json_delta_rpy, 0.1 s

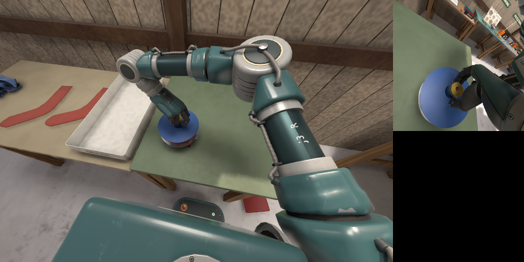R 411 152 965, 0 1 -100, -29 -96 -1, 46, tips 15 16 124, 24 77 125, 6 77 125, -10 40 66, -21 40 59. Base. Camera 121 14 1382, 51 11 -85, 20 -98 0

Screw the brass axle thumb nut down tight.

{"arm": {"position": {"x": 0.6, "y": 0.1, "z": -0.1}, "rotation": {"roll": 0.0, "pitch": -0.2, "yaw": -0.2}, "grip": 0.37, "thumb": {"thumb_x": 0.0, "thumb_y": 4.9, "thumb_z": 0.0}, "index": {"index_x": 0.0, "index_y": -5.0, "index_z": 0.0}, "middle": {"middle_x": 0.0, "middle_y": -5.0, "middle_z": 0.0}}}
